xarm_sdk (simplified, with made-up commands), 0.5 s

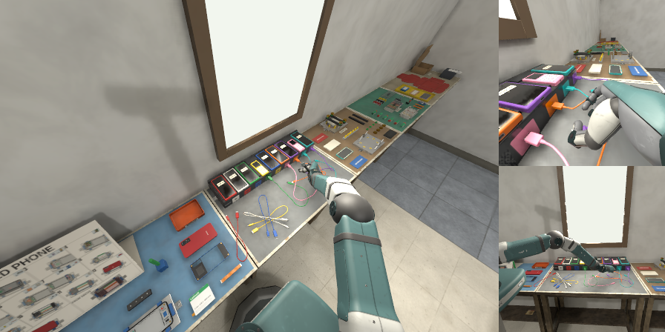R 647 544 40, 4 70 -71, 100 -4 1, 15, tips 17 26 107, 17 68 108, 6 43 74. Base. Head 52 50. Camera -12 234 825, 40 51 -77, 79 -62 0
arm.set_servo_cartesian([646.7, 543.9, 39.5, 178.8, -44.6, 88.4])
arm.set_gripper_position(132)
arm.move_thumb(17.1, 25.9, 106.8)
arm.move_index(17.1, 68.1, 107.8)
arm.move_middle(5.9, 43.4, 73.8)
base.move(0.0, 0.0, 0.0)
head.move(52.0, 50.0)

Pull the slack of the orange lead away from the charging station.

arm.set_servo_cartesian([651.4, 520.8, 75.6, 179.3, -28.7, 97.2])
arm.set_gripper_position(129)
arm.move_thumb(17.8, 25.3, 106.6)
arm.move_index(17.3, 68.3, 107.6)
arm.move_middle(6.0, 43.1, 73.8)
